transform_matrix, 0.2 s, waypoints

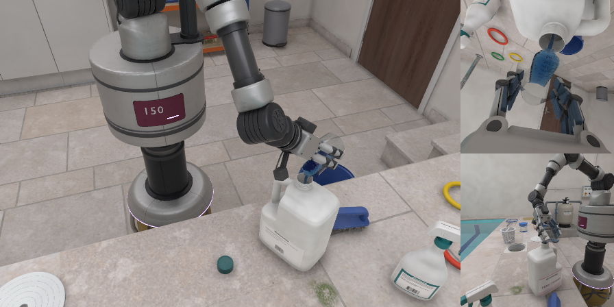R 494 345 344, -20 75 -64, -94 -33 -9, 67. Camera 1025 -65 898, -71 23 -66, 31 95 0
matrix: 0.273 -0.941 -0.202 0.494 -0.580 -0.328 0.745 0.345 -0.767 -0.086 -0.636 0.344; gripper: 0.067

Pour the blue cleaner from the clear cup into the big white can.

matrix: 0.238 -0.945 -0.226 0.496 -0.492 -0.318 0.810 0.339 -0.837 -0.081 -0.541 0.349; gripper: 0.063
